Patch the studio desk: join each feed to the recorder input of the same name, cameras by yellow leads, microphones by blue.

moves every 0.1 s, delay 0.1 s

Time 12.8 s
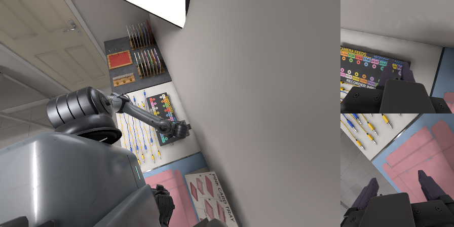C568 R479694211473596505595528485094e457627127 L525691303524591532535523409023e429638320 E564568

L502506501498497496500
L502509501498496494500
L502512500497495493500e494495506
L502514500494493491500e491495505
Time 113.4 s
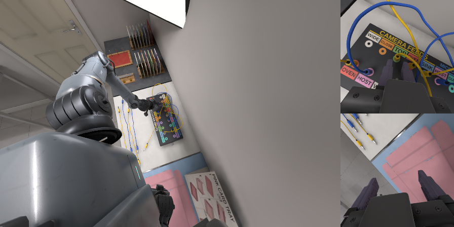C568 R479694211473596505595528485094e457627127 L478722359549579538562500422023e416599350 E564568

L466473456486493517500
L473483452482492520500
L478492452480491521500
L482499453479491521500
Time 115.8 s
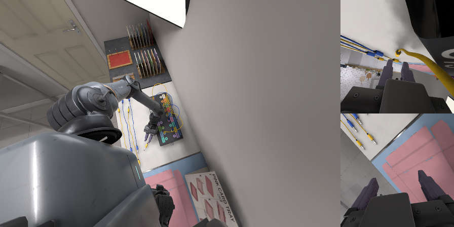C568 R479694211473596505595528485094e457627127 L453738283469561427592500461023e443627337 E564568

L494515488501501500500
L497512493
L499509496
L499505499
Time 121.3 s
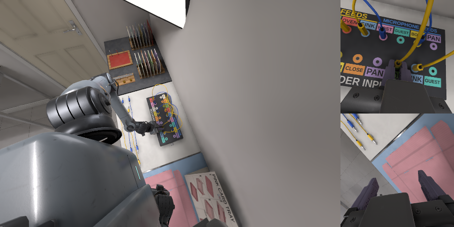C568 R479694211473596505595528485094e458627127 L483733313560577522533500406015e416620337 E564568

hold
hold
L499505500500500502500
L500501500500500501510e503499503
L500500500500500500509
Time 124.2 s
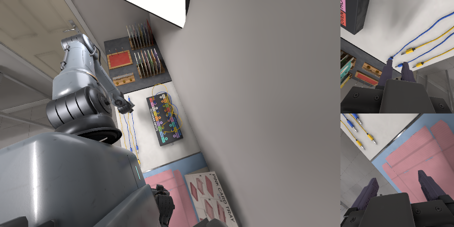C568 R479694211473596505595528485094e457627127 L413719354481587546426518435023e409583352 E564568

L479521533513518519500
L485521529513518516500
L487521524513516514500
L492520517510512510500
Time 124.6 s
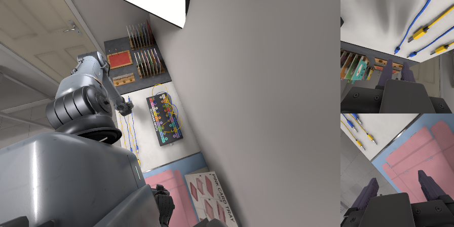C568 R479694211473596505595528485094e458627127 L404728368474569567408505460023e413599349 E564568

L496517512506508506500
L498509506503504503500
L500503501
hold
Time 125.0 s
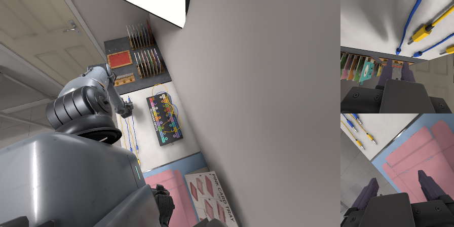C568 R479694211473596505595528485094e458627127 L403734373476561575405499470023e416610344 E564568

hold
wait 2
L497505509
L494510518
L492515521
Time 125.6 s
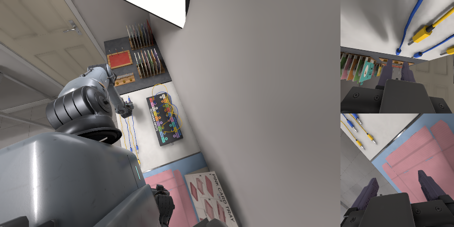C568 R479694211473596505595528485094e457627127 L402735374476562575405500470023e416611343 E564568

L493517521
L495517517500500499500
L496515512
L497512507
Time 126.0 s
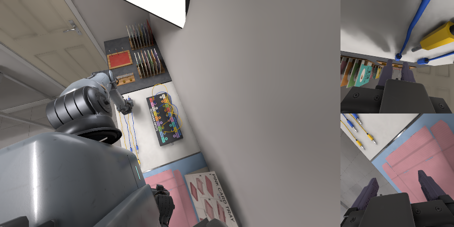C568 R479694211473596505595528485094e457627127 L399743383477562575405500470023e418619338 E564568

L499508504
L499504502
hold
L499501501500500500477
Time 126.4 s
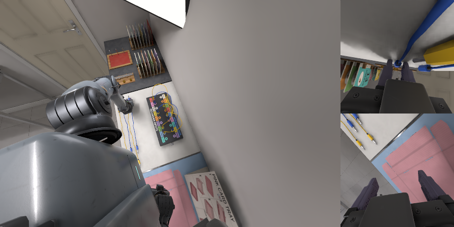C568 R479694211473596505595528485094e457627127 L398745385477562575405500470023e419622336 E564568

hold
hold
hold
L501501501
hold
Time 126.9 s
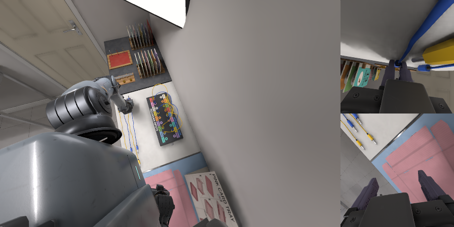C568 R479694211473596505595528485094e457627127 L398745385476561575405500470015e419622336 E564568

hold
hold
L501486498500499499500
L501470496499497498500
L502462491495491494500
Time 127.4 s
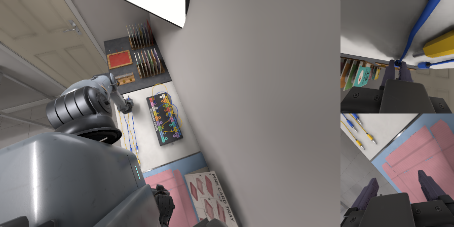C568 R479694211473596505595528485094e457627127 L398739384476562574405501468014e416615341 E564568

L508463480490484489500
L515467469488480485500
L520472462488479483500
L522479457488479482500
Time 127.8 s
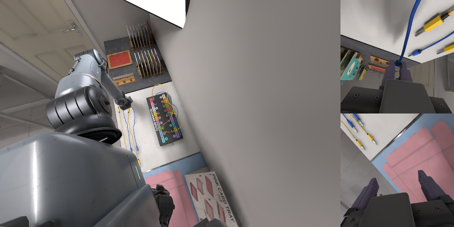C568 R479694211473596505595528485094e457627127 L404725372473578556419513443014e410592350 E564568

L524484453489478481500
L527487450490478480500
L529490448491478480500
L531493448492478480500
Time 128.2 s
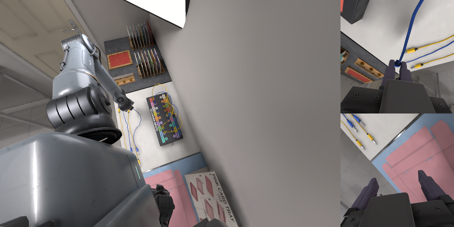C568 R479694211473596505595528485094e457627127 L414720354481590538443522420014e409584352 E564568

L534495447492479480500
L535497447493479479500
L536498448494479479500
L538500450494479479500e500521495
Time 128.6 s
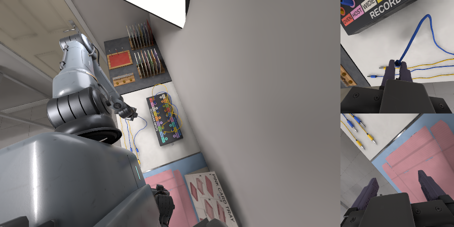C568 R479694211473596505595528485094e457627127 L429718331500597525480525405014e408583352 E564568

L540501453494479479500
L542502457495479479500
L541503459496479479500
L543503465498479479500
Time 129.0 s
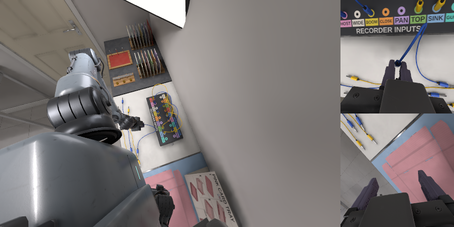C568 R479694211473596505595528485094e457627127 L447718311523595521519517403014e407595348 E564568

L544503471499479479500
L547503480501478479500
L550503491502479480500e510547466
L552503508502485486500e517530482
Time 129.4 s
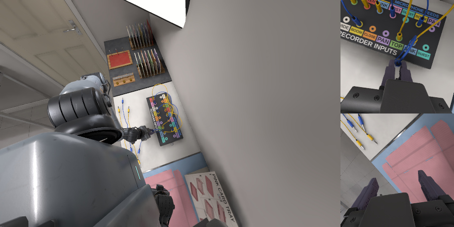C568 R479694210473596505595528485094e458627127 L470719300545583534556503417014e409621332 E564568

L554502524502492492500e520512499
L550501532501497497500e519499511
L543501531
L533501526
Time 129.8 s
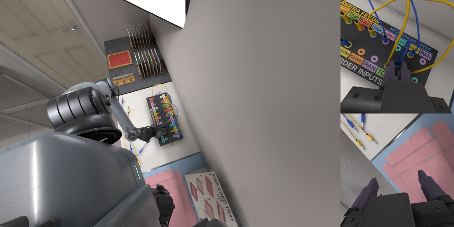C568 R479694211473596505595528485094e458627127 L490720310548579539562501422014e416624332 E564568

L524501520
L514501512
L507500506
L503500502
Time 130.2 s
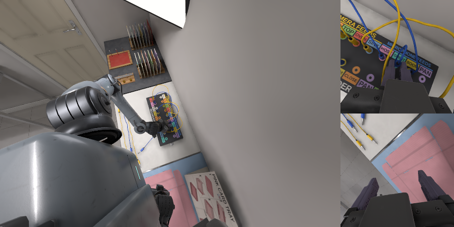C568 R479694211473596505595528485094e457627127 L499721318548579539562501422014e419622336 E564568

hold
hold
hold
hold
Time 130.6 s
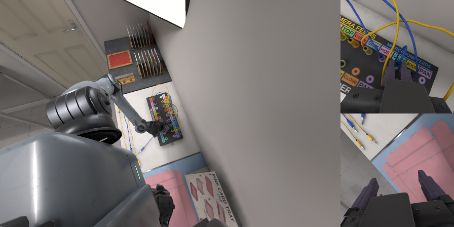C568 R479694211473596505595528485094e457627127 L499721318548579539562501422014e420622336 E564568

hold
L500503500499500499500
L500506500498500498500
L500508500
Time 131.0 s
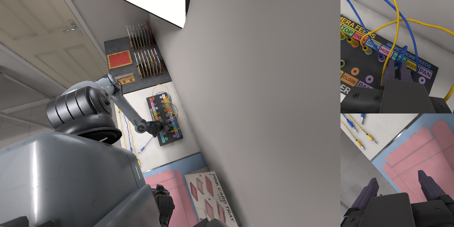C568 R479694211473596505595528485094e457627127 L499722318549579538562499422014e420622336 E564568

L500510500
L500511500
L500511500
L500511500
